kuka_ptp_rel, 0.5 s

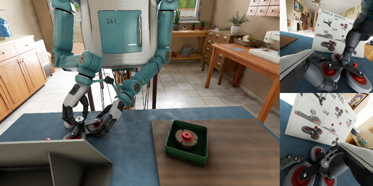R joints 14 14 -37 105 -18 -98 78, 420 -186 73, 0 1 -100, 71 -71 -1, 23, tips 15 28 124, 24 66 125, 6 66 125. L joints 9 -2 -45 72 -8 -15 80, 405 -127 27, 9 -82 -57, -99 -12 1, 72, tips 15 -5 124, 24 -91 126, 6 -93 125. Torso joints 414. Base. Camera 904 -17 437, -87 12 -48, 14 99 -1

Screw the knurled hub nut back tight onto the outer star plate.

R: PTP_REL {A1 0.41, A2 -1.66, A3 0.36, A4 -1.35, A5 -1.59, A6 -1.91, A7 2.01}
R: GRIP(7.6)
R: SET_thumb({thumb_x -0.9, thumb_y -2.9, thumb_z 1.3})
R: SET_index({index_x -0.1, index_y 1.4, index_z 0.5})
R: SET_middle({middle_x 0.4, middle_y 2.5, middle_z 1.1})
L: PTP_REL {A1 -0.01, A2 0.05, A3 -0.01, A4 0.05, A5 0.04, A6 0.01, A7 0.01}
L: GRIP(56.6)
